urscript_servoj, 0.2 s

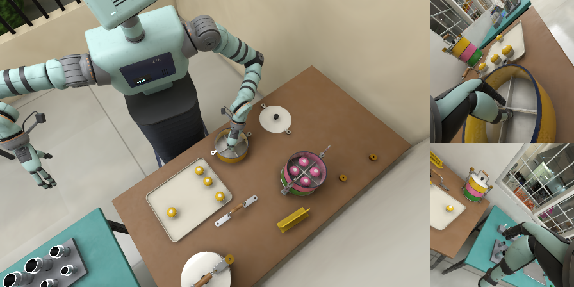R joints -32 92 66 129 117 -90 62, 366 -390 333, 0 0 -100, 100 0 0, 81, tips 13 -10 103, 18 89 104, 3 90 105. L joints 5 47 -18 128 63 -75 23, 377 216 18, 0 0 -100, -79 61 0, 1, tips 13 -29 105, 14 -48 106, 6 -37 62. Torso joints 222. Base. Camera 794 34 1020, -41 11 -90, 36 93 -6
servoj([-0.5648, 1.6053, 1.1446, 2.2498, 2.0368, -1.5788, 1.0842]) # right
rq_move(0) # right
set_thumb([0.013, -0.010, 0.103]) # right
set_index([0.018, 0.089, 0.104]) # right
set_middle([0.003, 0.090, 0.105]) # right
servoj([0.0875, 0.8215, -0.3077, 2.2264, 1.1024, -1.3132, 0.4086]) # left
rq_move(252) # left
set_thumb([0.013, -0.029, 0.105]) # left
set_index([0.014, -0.048, 0.106]) # left
set_middle([0.006, -0.037, 0.062]) # left
set_torso([0.222])
set_base([0.000, 0.000, 0.0000])

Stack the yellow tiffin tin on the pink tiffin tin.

servoj([0.0882, 0.8228, -0.3069, 2.2266, 1.1043, -1.3136, 0.4089]) # left
rq_move(255) # left
set_thumb([0.013, -0.034, 0.103]) # left
set_index([0.015, -0.043, 0.104]) # left
set_middle([0.006, -0.037, 0.060]) # left
set_base([0.000, 0.000, 0.0001])
